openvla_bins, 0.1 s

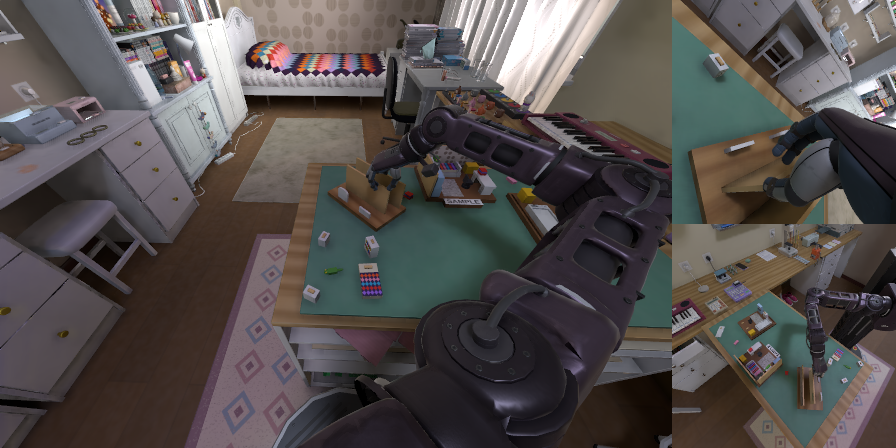R 121 -99 582, 8 55 83, -95 -20 23, 22, tips 12 22 104, 20 56 105, 5 57 105, -8 34 55, -18 33 50. Base. Head -38 46. Camera 471, 0 -69 -72

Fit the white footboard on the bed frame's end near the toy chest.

125 129 128 130 118 118 70 128 128 128 128 128 128 128 128 128 128 128 128 128 128 128 128 128 128 128 128
